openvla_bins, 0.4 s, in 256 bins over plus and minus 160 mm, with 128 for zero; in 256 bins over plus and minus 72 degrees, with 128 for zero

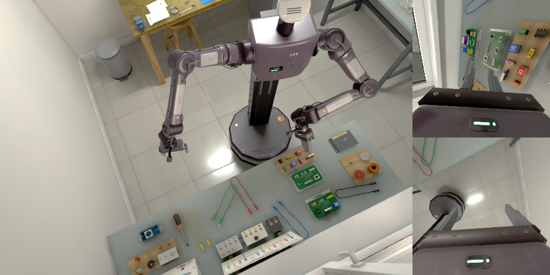R -162 79 1534, 9 38 92, -99 14 4, 110. L 558 65 1591, 36 86 36, -31 -26 92, 30. Base. Camera 1729, -9 -39 -92

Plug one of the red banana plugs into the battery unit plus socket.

128 128 128 128 128 128 255 142 137 128 157 148 161 69 128 128 128
